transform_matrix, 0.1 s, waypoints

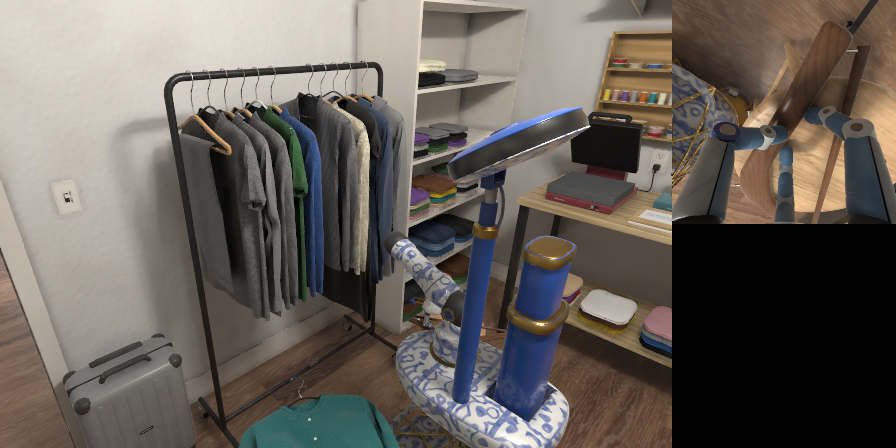R 344 -298 467, 1 0 -100, 3 -100 0, 34, tips 0 -4 133, 30 18 147, -30 21 147. Camera -485 1014 1633, 68 -61 -41, -67 -74 -1
matrix: 0.999 0.033 0.007 0.344 0.033 -0.999 0.000 -0.298 0.007 0.000 -1.000 0.467; gripper: 0.034; thumb: 0.000 -0.004 0.133; index: 0.030 0.018 0.147; middle: -0.030 0.021 0.147

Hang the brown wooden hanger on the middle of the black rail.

matrix: 0.999 0.047 0.012 0.356 0.047 -0.999 0.007 -0.290 0.012 -0.006 -1.000 0.466; gripper: 0.029; thumb: 0.000 0.008 0.123; index: 0.028 0.004 0.145; middle: -0.028 0.014 0.146
